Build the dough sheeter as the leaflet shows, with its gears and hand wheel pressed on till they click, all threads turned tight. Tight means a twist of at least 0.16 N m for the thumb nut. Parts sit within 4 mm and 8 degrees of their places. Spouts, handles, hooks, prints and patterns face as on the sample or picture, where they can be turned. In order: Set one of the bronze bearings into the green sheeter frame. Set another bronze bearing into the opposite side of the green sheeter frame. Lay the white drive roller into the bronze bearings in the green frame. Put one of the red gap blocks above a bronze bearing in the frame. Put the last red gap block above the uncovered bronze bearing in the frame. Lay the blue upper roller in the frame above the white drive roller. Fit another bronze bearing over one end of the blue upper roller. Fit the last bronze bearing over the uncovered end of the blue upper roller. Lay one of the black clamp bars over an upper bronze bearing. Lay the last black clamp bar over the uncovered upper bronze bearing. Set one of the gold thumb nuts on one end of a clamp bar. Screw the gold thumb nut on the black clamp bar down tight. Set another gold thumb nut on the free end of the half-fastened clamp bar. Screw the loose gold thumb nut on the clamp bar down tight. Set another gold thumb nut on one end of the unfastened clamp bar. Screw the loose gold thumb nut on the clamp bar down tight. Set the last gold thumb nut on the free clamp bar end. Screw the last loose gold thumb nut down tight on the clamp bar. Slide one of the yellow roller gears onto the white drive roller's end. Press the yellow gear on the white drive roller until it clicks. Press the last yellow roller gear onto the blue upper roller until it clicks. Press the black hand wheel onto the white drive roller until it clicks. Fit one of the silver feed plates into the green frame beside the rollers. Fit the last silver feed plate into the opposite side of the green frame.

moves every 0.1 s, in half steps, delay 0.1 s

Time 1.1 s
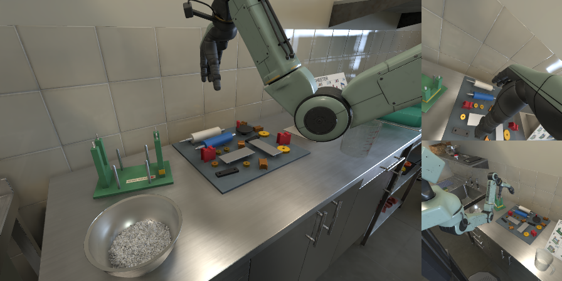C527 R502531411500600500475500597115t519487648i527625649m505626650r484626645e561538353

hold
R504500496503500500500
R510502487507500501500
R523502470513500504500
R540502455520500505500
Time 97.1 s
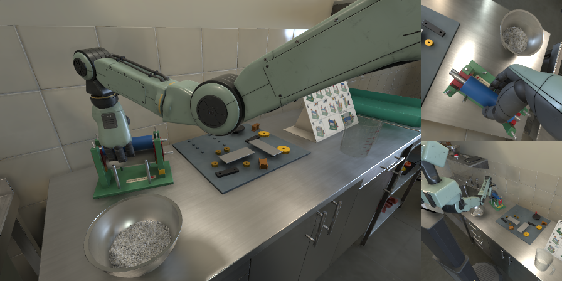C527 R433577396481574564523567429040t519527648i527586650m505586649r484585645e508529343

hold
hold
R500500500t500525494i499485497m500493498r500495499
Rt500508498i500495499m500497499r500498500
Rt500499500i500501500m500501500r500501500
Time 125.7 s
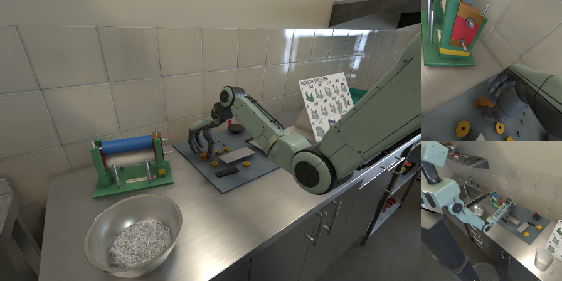C527 R492603429502600503416500555042t520524649i527586650m506586649r484586646e562566344

hold
Rt500502499
hold
R500504500t500502499
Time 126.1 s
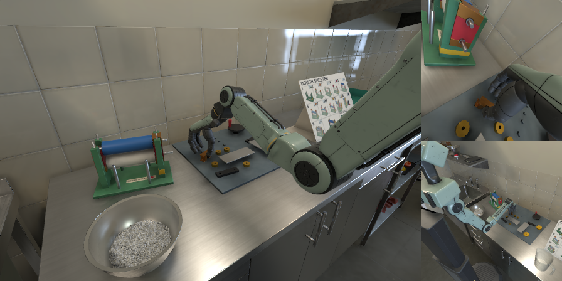C527 R492602429502600503416500554041t520526649i527586650m506586649r484586646e562566344

R500510500
R500514500
R499516502
R494512505
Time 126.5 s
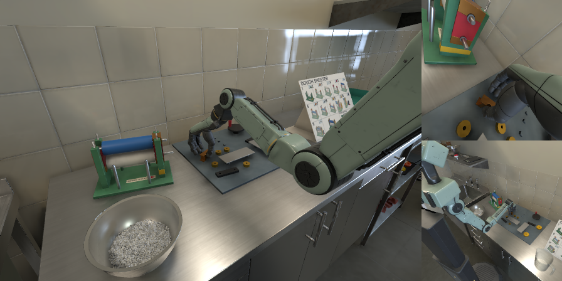C527 R492605429502600503416500554040t520527648i527586650m506586649r484586646e562566344

R489506509
R485502511t499500501
R485500511
R486500510
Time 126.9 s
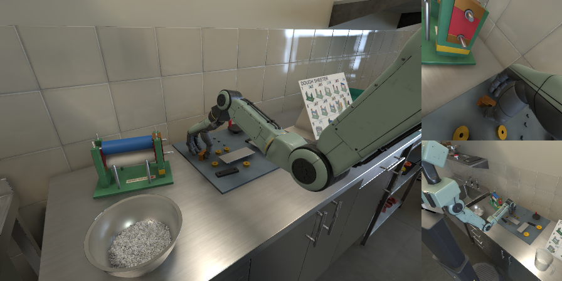C527 R490606431502600503416500554041t519526649i527586650m506586649r484586646e561565345

R489500509
hold
R504500498
R511494491502502501500t500502499
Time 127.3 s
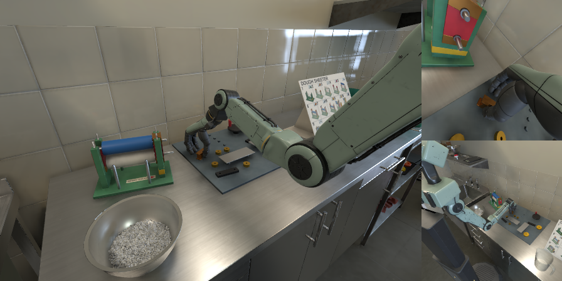C527 R488606433502600503416500554040t519526649i527586650m506586649r484586646e559564347

R516486487500506500500t501501499
R516484487500508500500t501500500
R513486492500506500500
R508492496t500499500
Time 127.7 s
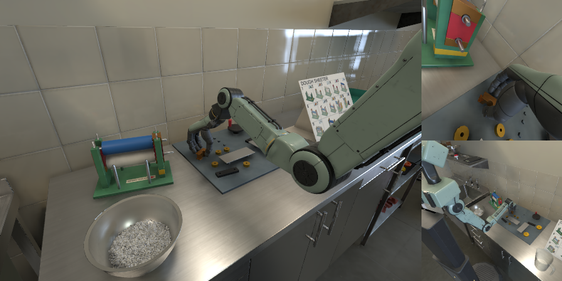C527 R491603430502600503419500558039t520527649i527586650m506586649r484586646e561566344

R503496500
hold
hold
R505498496500496500500
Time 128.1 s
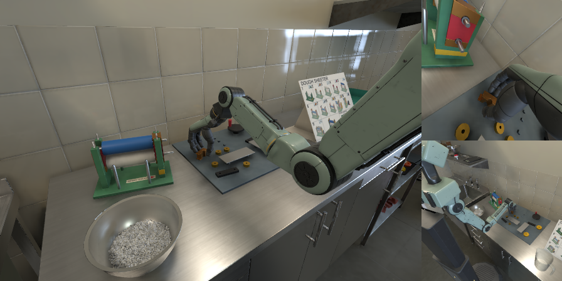C527 R492603430502600503419500558040t520526649i527586650m506586649r484586646e562566344

R509496494500494500500
R512492494500496500500
R512490494
R510490492
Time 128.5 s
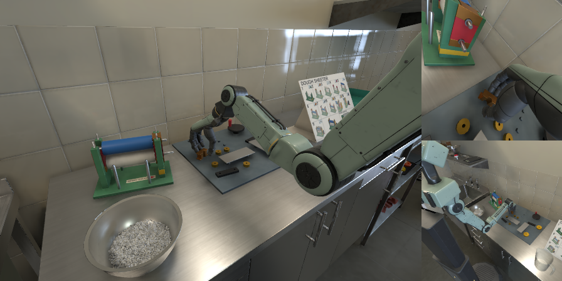C527 R494601429502600503417500556040t520526649i527586650m506586649r484586646e563567343

R511490491
R514492490
R514496490
R513496492
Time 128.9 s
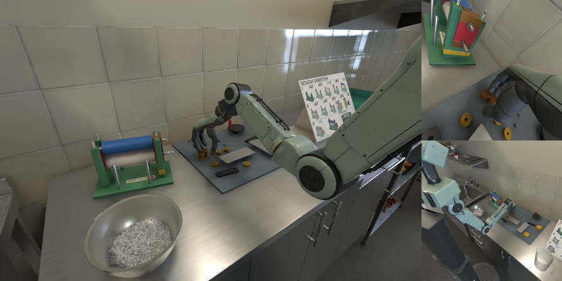C527 R497599427502600503417500556041t520526649i527586650m506586649r484586646e564567341

R513496492
R513498492
R511500491
R503494495499500502500
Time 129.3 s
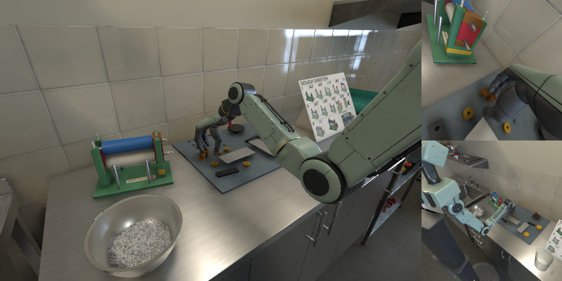C527 R500599425502600503417500556040t520526649i527586650m506586649r484586646e566569340

R496488499496500502500
R483490503492500504500
R475496504488500506500
R477500501490500508500
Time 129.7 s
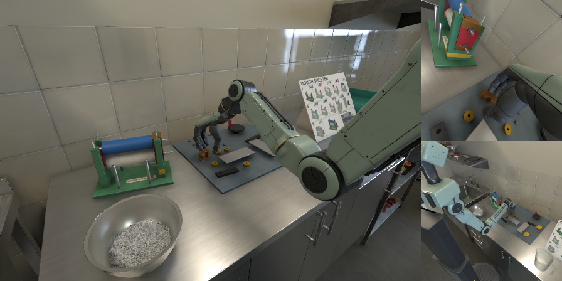C527 R497597425499600499417500556040t520526649i527586650m506586649r484586646e565568341

R486498500494500505500
R494500498
R498500499499500502500
R500500500
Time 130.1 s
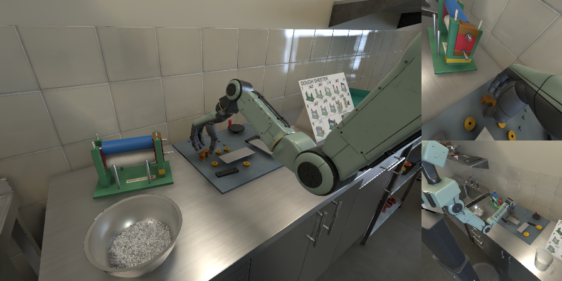C527 R494597425496600495417500556040t520526648i527586650m506586649r484586646e564567343

hold
Rt500501500i500498500m500499500r500498500
R499500502498500496500i500499500m500501500r500497500
R495500504497502490500t500506499i500497499m500499500
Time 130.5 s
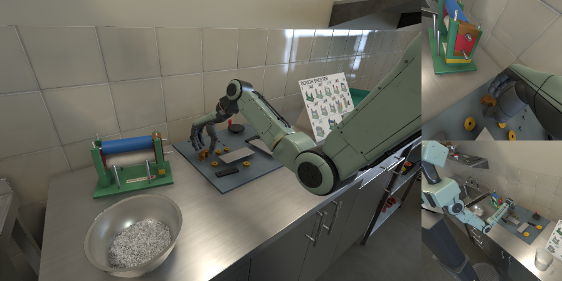C527 R495597425496600494417500556039t520527649i527585650m506585649r484585646e564567343

R488502506496502485500t500501500i500498500
R485504507493502478500t500501500i500499500m499500500
R486506510492504473500t500506499i500496500m500499500
R484508508492504473500t500499500i500499500
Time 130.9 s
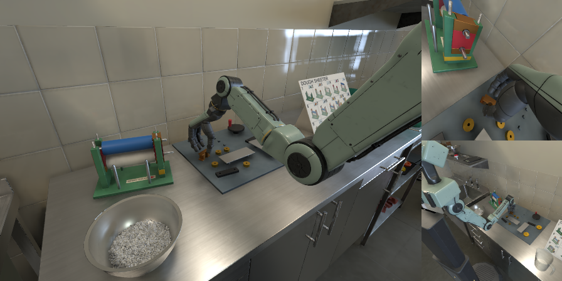C527 R493598426510599490419514557036t520529648i527583650m505585649r484583646e559563348

R488518506495504482500t500501500i500499500m500500501
R495528504497502490500t500506499i500496499m500498500
R500530500t500498500i500501500m500501500
R500520500t500498501m500498500
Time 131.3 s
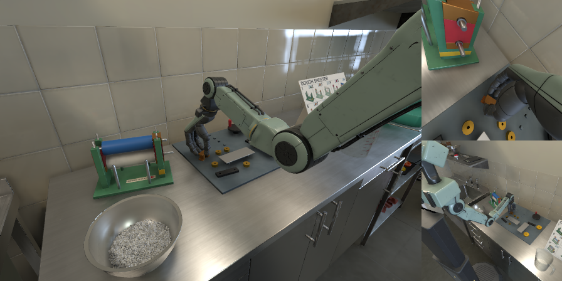C527 R491603427522596485423526558029t520534648i527580649m505584650r484583646e553559353

R500510500t500495501
hold
hold
Rt500502500i500499500m500498500r500498500
R500502500t500505500i500496500m500495500r500495500
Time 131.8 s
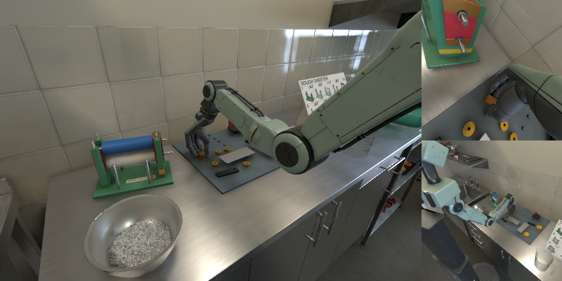C527 R491604427521597486423526558034t519529649i527582650m505582650r484583645e553559352

Rt500509500i500492500m500492500
Rt500506500i500491500m500495500r500495500
Rt500499500i500496500m500495500r500495500
Rt500499500i500501500m500499500r500494500
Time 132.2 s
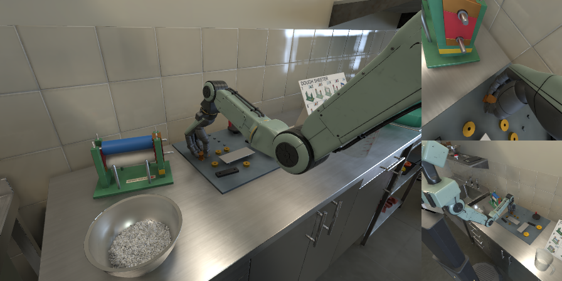C527 R491605427521597486423526558021t520536649i527575650m505576650r484577645e553559352

Rt501508498i500498499m500498499r500494500
Rt501516496i499493498m500497498
Rt501514496m500496498
Rt500511497m500495498
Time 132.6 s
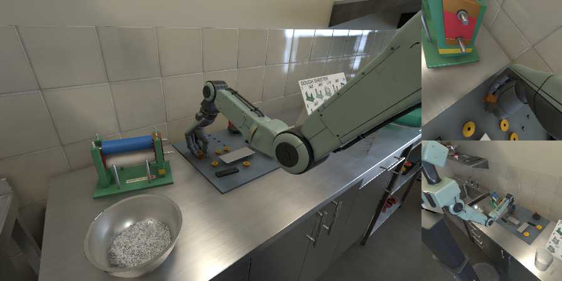C527 R491605427521597486423526558017t520538648i527575650m505575650r483571646e553559352

Ri500492497r500498500
hold
hold
R501496498502500501500
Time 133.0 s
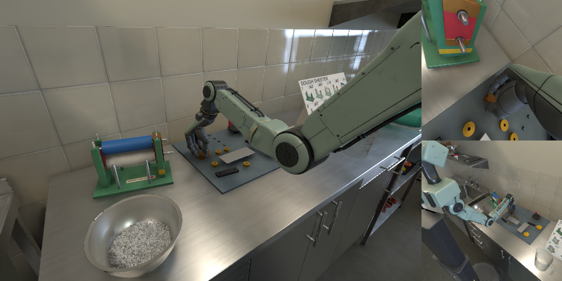C527 R491605427521597486423526558016t520539648i527574649m505574649r483570646e553559352

R501492498505500503500
R501492498510498510500
R501494498516496516500
R501496498519496521500
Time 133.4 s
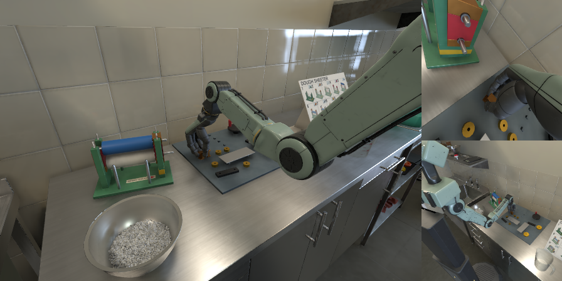C527 R491604427516598491421518558015t520539648i527573649m505574649r483569646e555561350

R502496497522496525500
R502498497523494526500i500494499
R502498497526494526500
R501498498526494526500t500511497i500493499
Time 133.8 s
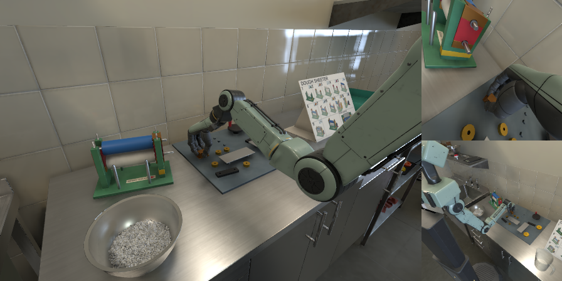C527 R491603428498600509417493556015t520539648i527573649m505573649r483569646e563568340

R501500498523494526500t500513496i499492497m500495498r500499499
R502502497523496526500t501515495i499491497
R502502497523496526500
R504502498523494526500m501494498r501498500
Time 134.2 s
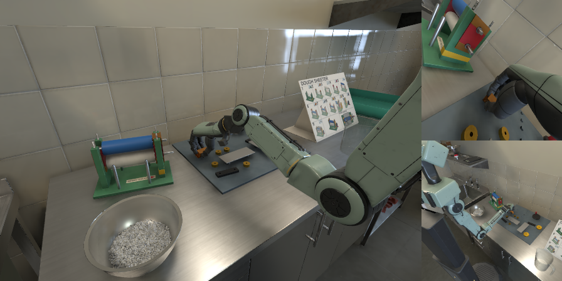C527 R490603428478594526419467549014t519540648i527572649m505573649r483568645e571573329

R503504500523496526500
R501506498521496522500
R503508500517496517500
R503508500511498512500
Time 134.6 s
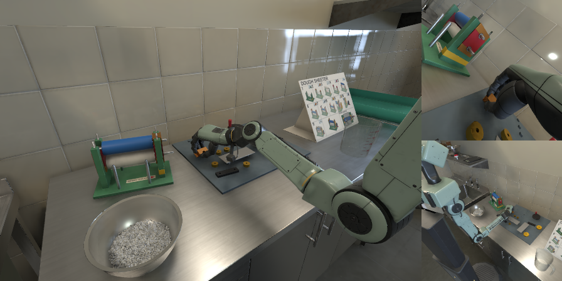C527 R490603428461583540425446539014t520540648i527572649m505573649r484567645e577575322

R500508500507500507500
hold
hold
hold
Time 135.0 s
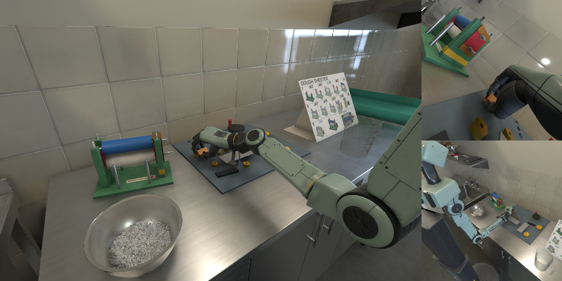C527 R490604428457579544428441536014t520540648i527572649m505573649r484567645e578575320

R501502498504498508500
R502504497510498514500t500511497i500493498m500496499
R502502497508500510500t500504499i500498499m500499499
Rt500499500i500501500m500501500r500501500
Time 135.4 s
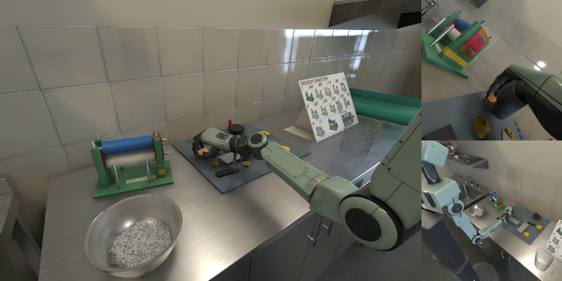C527 R490604428452574547432435533014t520540648i527572649m505573649r484567645e579576318

R500498497499500502500
R502496497
R505496493
R506494495t500499500i500501500m500501500r500502500
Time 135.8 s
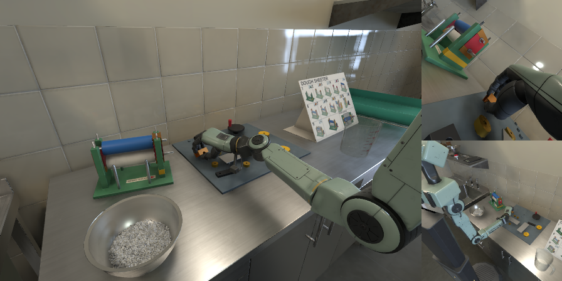C527 R490604427452574547432434533017t520538648i527574649m505574649r484568645e579576317

R506494495t500495500i500506500m500506500r500506500
R506494495t500497500i500504500m500503500r500504500
R503488495t500495500i500505500m500505500r500506500
R502480497498502499500t500493500i500507500m500507500r500511500
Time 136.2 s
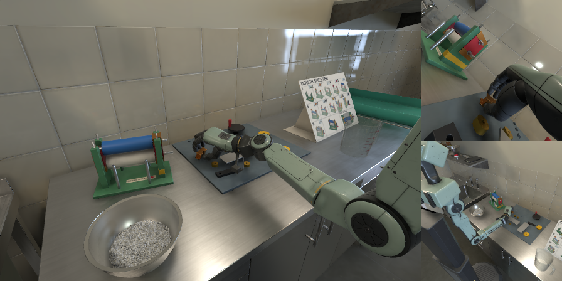C527 R492602426451574547432434533025t520534648i527578649m505578649r484573645e580576316

R498478499492504494500t500493501m500508501r500512500
R496482502484506488500r500509500
R495488507476508486500
R494492508473510483500
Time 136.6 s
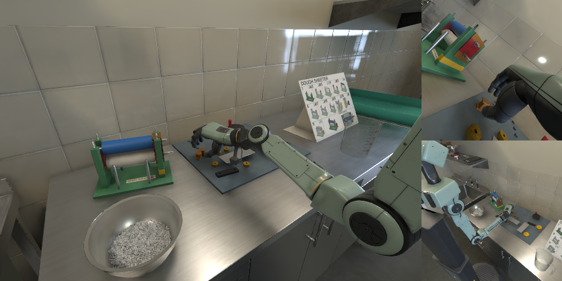C527 R492599426458580542430442541040t519527649i527585649m505586650r484585645e579576317

R493492510471512482500
R493494510471512482500
R493494510471512479500
R493496510471512479500
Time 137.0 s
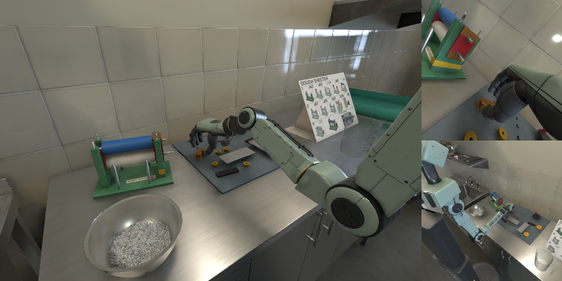C527 R491598427472593526428462558040t519526649i527585649m505586650r484586645e574574324

R493496510471512482500
R491496509471510482500
R494494508474510482500
R495494507477508484500
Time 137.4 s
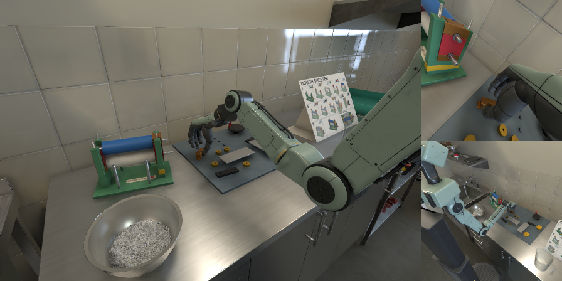C527 R490597429488599506429487570040t519526649i527585649m505586650r484586645e566570336

R497498505484506488500
R498498503490504493500
R499500502
hold
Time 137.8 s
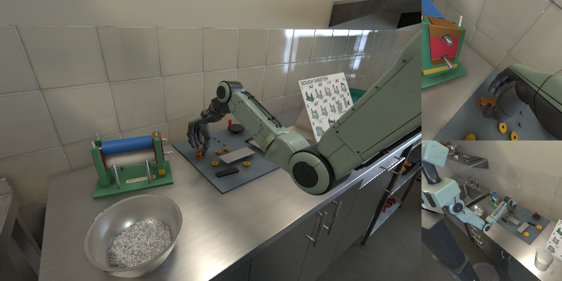C527 R490597429495600495432500574040t519526649i527585649m505586650r484586645e561566343

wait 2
Rt500499500i500502501m500500499
Rt500492502i499511503m500492496r500496498
Rt500478502i496524502m501474476r500478486
Rt500470500i493531499m502467453r502464462
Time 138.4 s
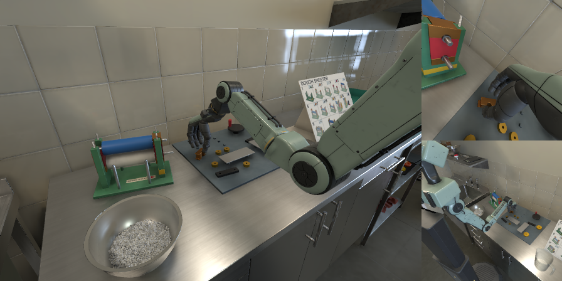C527 R490597429495600495432500573043t519524649i527589651m505584649r484585645e561566344

Rt500469497i493528496m503476452r502468443
Rm502493466r502486456
Rr501499474
Rm500501493r500501491
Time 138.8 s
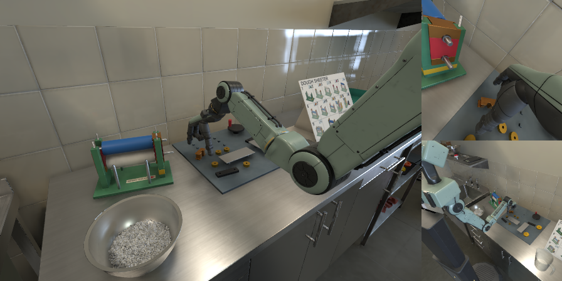C527 R490597429495600496432500573079t519490648i520624649m508552596r486547590e561566343

Rr500500495
R500498500498502499500t500507501i500497501
R499498502495504497500t500511501i500494501
R495498504493510493500t500513501i500491502
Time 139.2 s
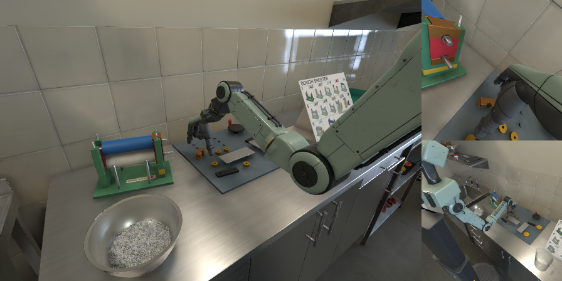C527 R490597429495600495433500574081t519488648i519625649m508553589r486548580e561566344

R493498507489518488500t500511500i500490500
R490496510485528482500t500511500i500490500
R490496510484538477500t500511500i500490500
R490496510486542475500t500511500i500490500
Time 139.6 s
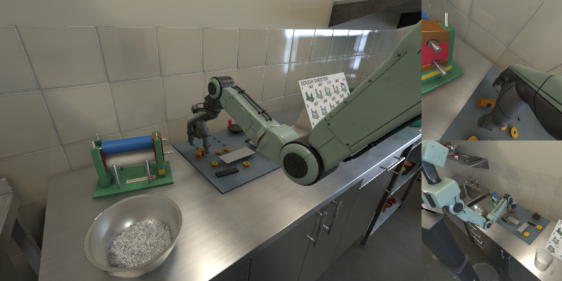C527 R489597430503599487444512582059t519504649i519611650m508553589r486548580e555562348

R490496510490544476500t500505500i500489500
R491496509494548477500t500503500i500489500
R493496507498548474500t500503500i500495500
R494498505503546475500i500496500
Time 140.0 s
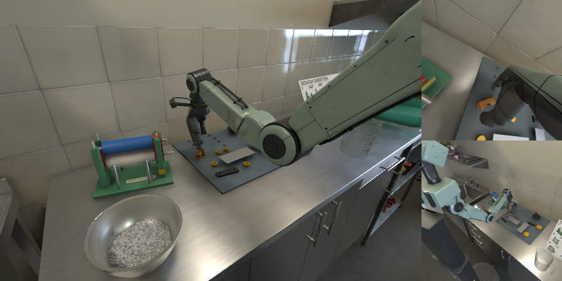C527 R487596432514596475479527594043t520513649i519598650m508553589r486548580e544553355

R493500503509546477500t500504500
R494504501514546476500t500501500i500497500r500500499
R496504502517542475500t500508499i501491499m500500498r500500497
R499504502521536478500t500501500i500500499m500500501r500500499
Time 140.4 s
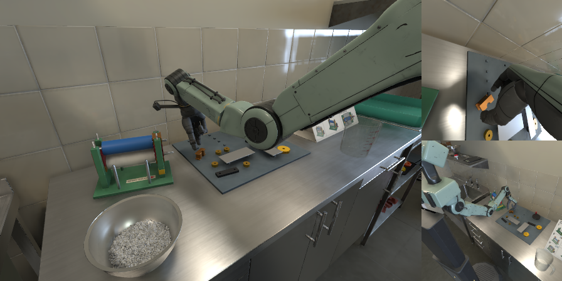C527 R486596433521594474518523596038t519517649i519594650m508553589r486548580e533545357

R499504502521530481500i500502500m500500501r500500501
R500506500519522484500
R501504498512514489500r500500501
R500502497509506494500
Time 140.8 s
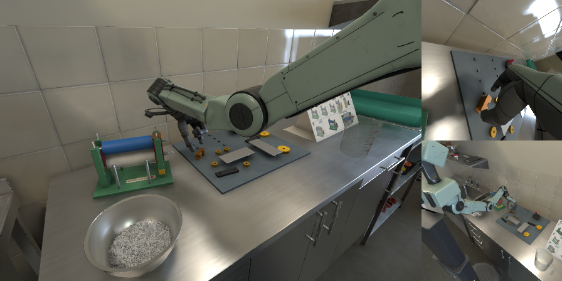C527 R487597433530594481543504590036t519518649i520594650m508553590r486548580e525537358

R500500500504502498500
hold
hold
hold
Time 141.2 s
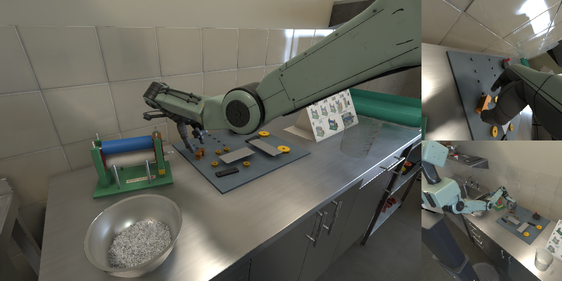C527 R487597433532593484546500589036t519518649i520594650m508553590r486548580e523536358

R504510498
R506520495
R510528492
R512532494
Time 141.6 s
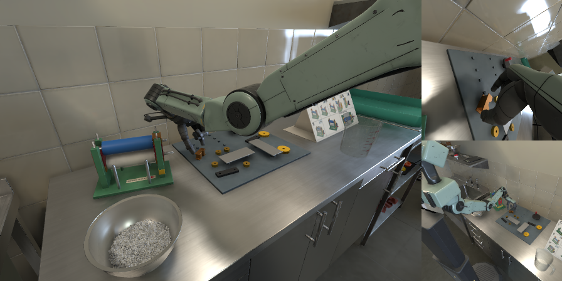C527 R487599433532593484546500589036t519518649i520594650m508553590r486548580e524537357

R511528495
R507518497
R504510498
hold
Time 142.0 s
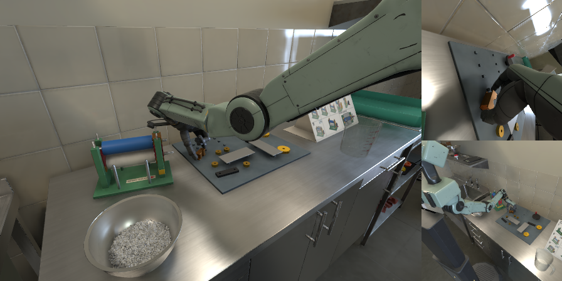C527 R489605432532593484545500589036t519518649i520594650m508553590r486548580e526539356

hold
Rt500502500i500498500
Rt500506500i500495500
Rt500509500i500492500
Rt500511500i500489500
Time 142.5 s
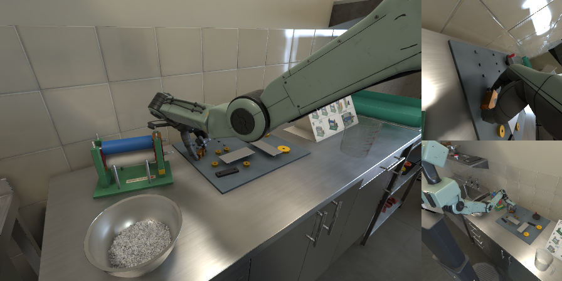C527 R490605432532593484545500589032t519521649i519593650m508553590r486548580e526540356

Rt500506500i501488500
Rt500500499i501499500
Rt501506499i501496499m500500497r500500498
Rt501514497i501489497m500499496r500500496
Rt501517496i502486496
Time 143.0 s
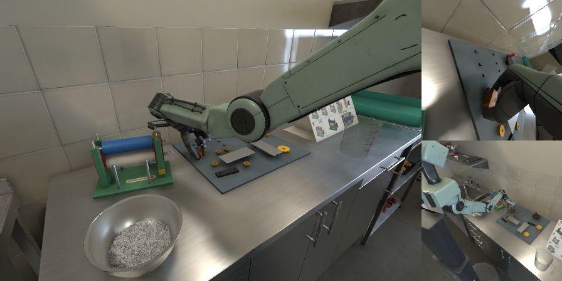C527 R490606431532593484546500589024t520526648i520585650m508553588r486548579e526540356

Rm500500496r500500496
Rt501518496i502483496m500500496r500500497
Rm500500496r500500497
Rm500500496r500501497
